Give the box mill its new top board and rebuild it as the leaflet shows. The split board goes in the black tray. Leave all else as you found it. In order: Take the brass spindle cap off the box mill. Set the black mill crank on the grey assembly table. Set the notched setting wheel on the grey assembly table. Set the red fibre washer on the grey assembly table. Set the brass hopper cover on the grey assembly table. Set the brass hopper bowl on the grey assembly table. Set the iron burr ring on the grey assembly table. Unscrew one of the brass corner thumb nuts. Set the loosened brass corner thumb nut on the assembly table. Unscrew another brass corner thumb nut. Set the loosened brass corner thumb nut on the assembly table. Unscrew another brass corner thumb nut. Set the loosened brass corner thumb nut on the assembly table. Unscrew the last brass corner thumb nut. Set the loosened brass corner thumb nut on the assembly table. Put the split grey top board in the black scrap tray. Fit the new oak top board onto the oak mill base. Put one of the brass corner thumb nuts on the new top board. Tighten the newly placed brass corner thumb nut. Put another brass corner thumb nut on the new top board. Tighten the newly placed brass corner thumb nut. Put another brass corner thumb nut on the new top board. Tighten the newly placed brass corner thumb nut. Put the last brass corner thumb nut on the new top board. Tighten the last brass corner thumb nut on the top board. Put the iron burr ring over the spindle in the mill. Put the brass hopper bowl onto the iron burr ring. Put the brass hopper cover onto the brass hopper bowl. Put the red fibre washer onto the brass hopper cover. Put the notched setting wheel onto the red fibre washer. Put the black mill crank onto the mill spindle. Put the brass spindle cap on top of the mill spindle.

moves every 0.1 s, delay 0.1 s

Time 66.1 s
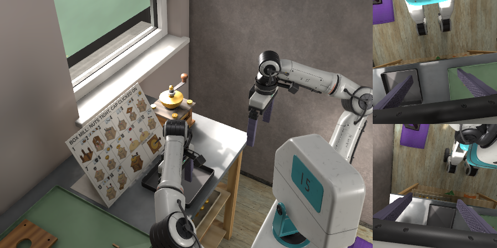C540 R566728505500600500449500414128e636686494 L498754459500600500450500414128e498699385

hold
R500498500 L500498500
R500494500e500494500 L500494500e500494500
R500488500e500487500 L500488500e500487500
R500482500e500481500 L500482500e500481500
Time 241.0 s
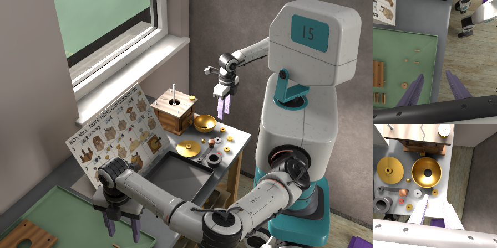C540 R547780594499600500564500577038e615707626 L461752420500600500596500473064e523685376

R470460494500552499500
R457479494500550499500
R450497497500548500500e449498498 Le500500500
R452508512500549500500
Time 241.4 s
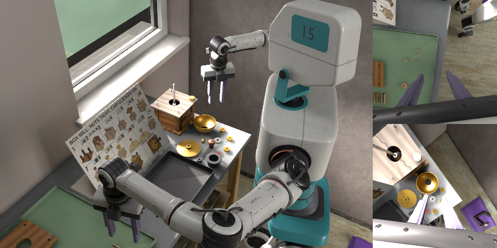C540 R535763592500600500599500515038e600706627 L461752420500600500596500473064e523685376

R458511529500550501500
R469513542500547501500
R478512548500543501500
R486509543501534501500
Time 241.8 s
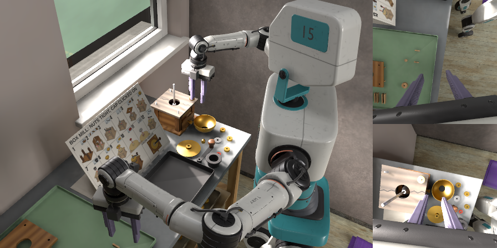C540 R517767602501600499584499445038e588707625 L461752420500600500596500473064e523685376

R492506533501523501500
R496503519501512501500
hold
hold
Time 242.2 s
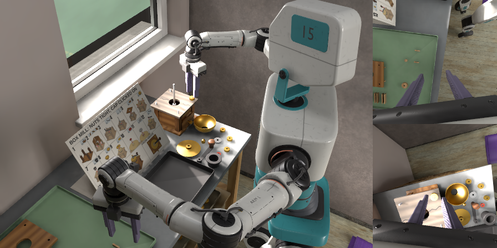C540 R513770616500600499558499419038e587707625 L461752420500600500596500473064e523685376

R500500500500500500500
hold
hold
R500507500
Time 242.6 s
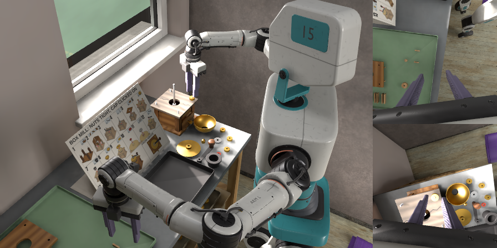C540 R513770617500600500557500418038e587708625 L461752420500600500596500473064e523685376

R501513500
R501517500
R500516500
R500510500
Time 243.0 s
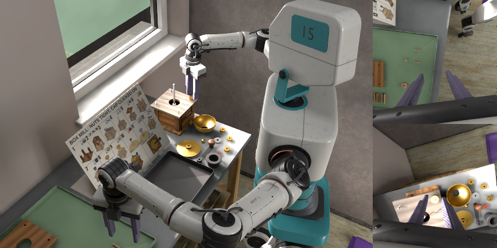C540 R513774617500600500558500418038e587709625 L461752420500600500596500473064e523685376

hold
hold
R500500500500500500462
hold
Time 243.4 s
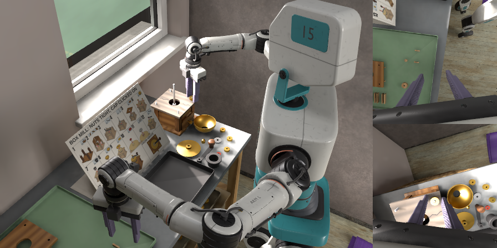C540 R513777617500600500558500418038e587709625 L461752420500600500596500473064e523685376

hold
hold
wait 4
R500503500
R500505500500496500500
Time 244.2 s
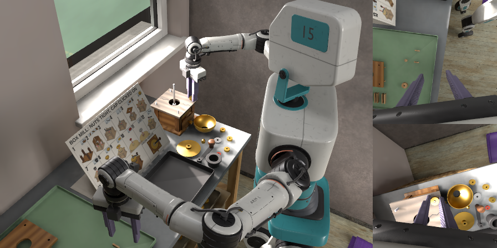C540 R513777617500600500558500418023e587709625 L461752420500600500596500473064e523685376

R500506500500475500500
R500506500500452500500e499499500
R501505500501441500500e499498500
R501505500501439500500e499500500
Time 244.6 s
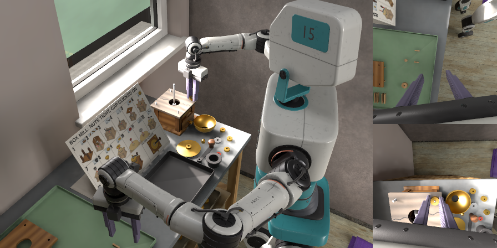C540 R513777617500600500582500443023e587709625 L462752419500600500596500473064e523685376

R501505500500439500500e500501500
R501505500500439500500e500501500
R501505500500440500500e500500500
R502505500500440500500e500501500
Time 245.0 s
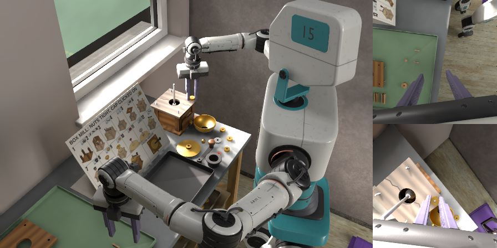C540 R512777617500600500596500530023e587709625 L461752419500600500596500473064e523685376

R502505500500439500500e500501500
R502505500500439500500e500501500
R502505500500439500500e500501500
R502505500500439500500e502500501
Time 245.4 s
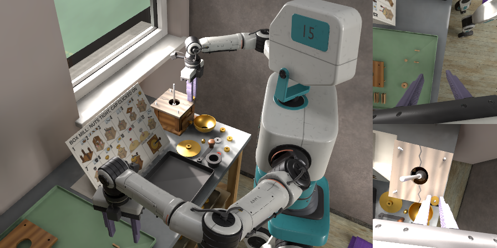C540 R512777617499600500537500593023e587709625 L461752419500600500596500473064e523685376

R503505501500439499500e500499500
R503505501501440499500
R503505501501440499500
R502505502501439499500
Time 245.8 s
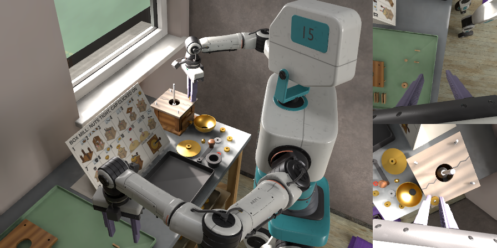C540 R512777616499600500450500587023e587708625 L461752419500600500596500473064e523685376

R502505502501439499500
R502505502501439499500
R502505502501440500500
R502505502501440500500
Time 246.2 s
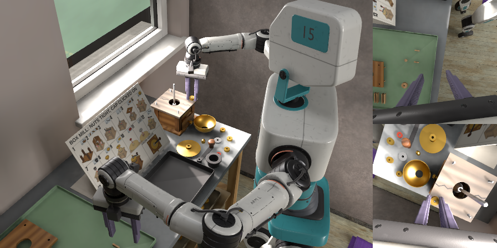C540 R512777616500600500401500514023e587709625 L462752419500600500596500473064e523685376

R501505502501439500500e499499500
R501505502501439499500e499497500
R501505502500440500500
R501505502500444500500
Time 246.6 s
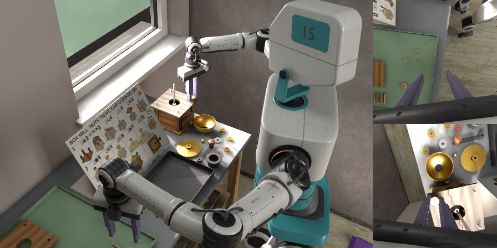C540 R513777616500600500427500432023e587708625 L462752419500600500596500473064e523685376

R501505502501464500500
R500505501501486500500
hold
hold
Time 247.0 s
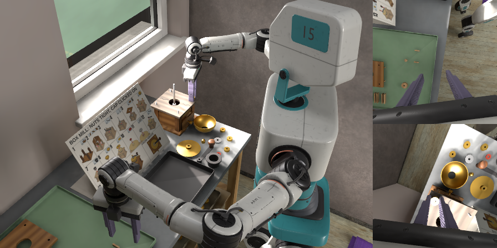C540 R513777616500600500473500404023e588708625 L462752419500600500596500473064e523685376

R500502501
R500500501500500499510
R500500501500500499508
hold
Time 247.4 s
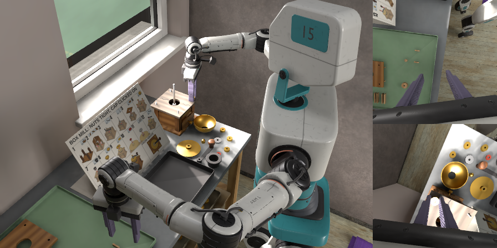C540 R513777616500600499473500404023e587708625 L461752420500600500596500473064e523685376

hold
hold
hold
R500499500500504500500
R500500500500525500500
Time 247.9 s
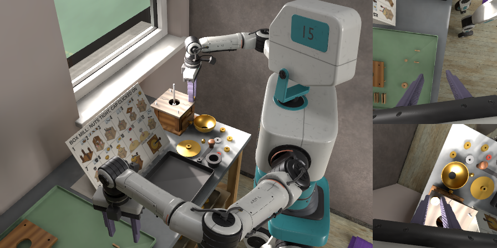C540 R513777617500600500473500404031e587708625 L461752420500600500596500473064e523685376

R500500500500548500500
R501500500500558500500
R501500500500559500500e501497501
R500500500500560500500
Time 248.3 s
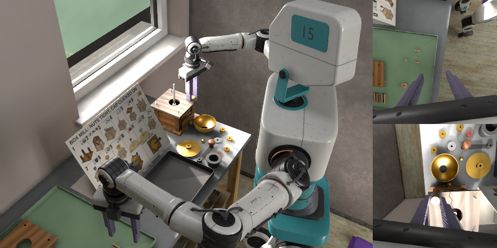C540 R513777617500600500424500435031e587709625 L461752420500600500596500473064e523685376

R499499500500560500500
R500500500500560500500
R500501500500560500500
R500500500500560500500
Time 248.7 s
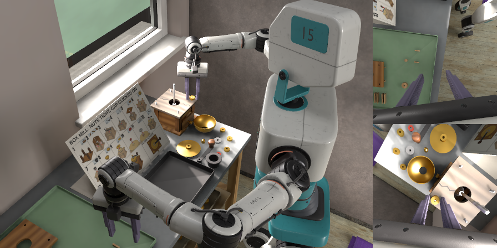C540 R513777617500600500402500519031e587708625 L461752420500600500596500473064e523686376

R500500500500560500500
R500500500500560500500e500499500
R500500500500560500500
R500500500500560500500
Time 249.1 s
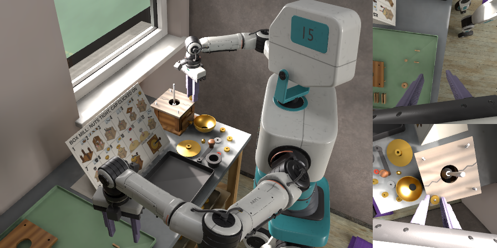C540 R513777617500600500453500588031e587709625 L461752420500600500596500473064e523686376

R500500500500560500500
R500500500500560500500e500499500
R500500500500560500500
R500500500500560500500
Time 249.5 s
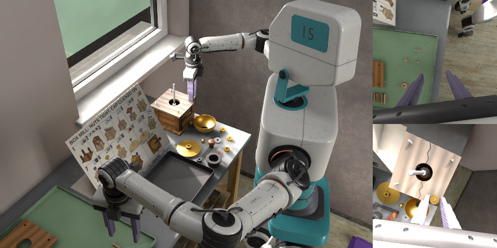C540 R513777617500600500540500592031e587709625 L461752420500600500596500473064e523685376

R500500500500560500500
R500500500500560500500
R500500500500560500500e501497501
R500500500500560500500
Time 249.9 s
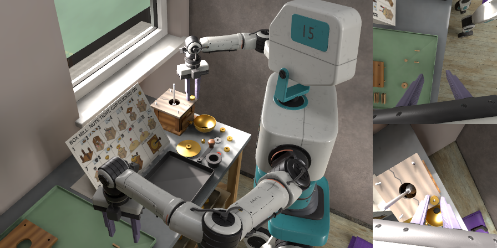C540 R513777617500600500597500525031e587709625 L461752420500600500596500473064e523685376

R500499500500556500469
R500500500500535500500
hold
R500500500
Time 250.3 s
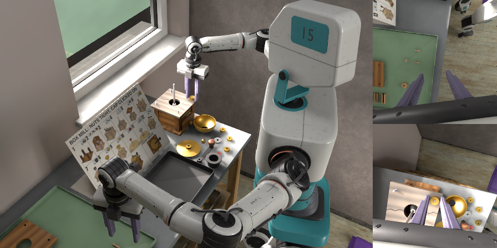C540 R513777617500600500588500453031e588709625 L461752420500600500596500473064e523686376

hold
R500500500500500499500
hold
hold
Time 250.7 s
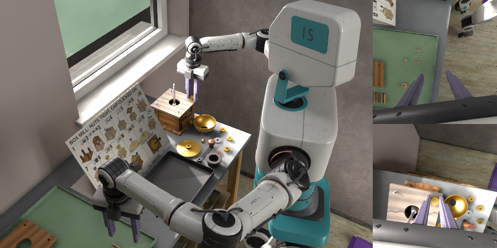C540 R513777617500600500588500452024e587709625 L461752420500600500596500473064e523686376

R500500500500475500500
R500500500500450500500
R501500500500441500500
R501500500500441500500
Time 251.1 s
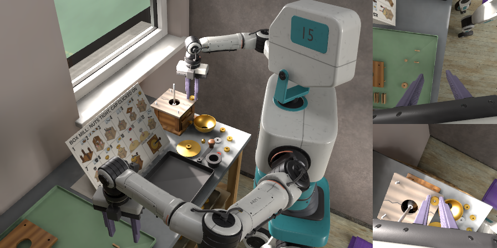C540 R513777617500600500599500486024e587709625 L461752420500600500596500473064e523686376

R501500499500440500500e500498500
R501500500500440500500
R502500500500440500500
R502499500500440500500
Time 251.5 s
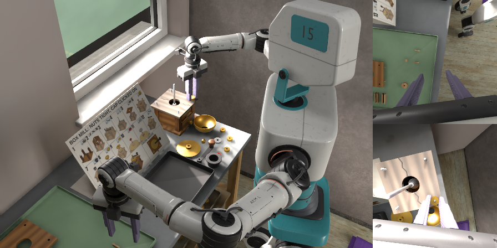C540 R512777617500600500573500568024e587709625 L461752420500600500596500473064e523685376

R502499500500440500500
R501499501500440500500e501496501
R501499501500440500500
R501499501500440500500
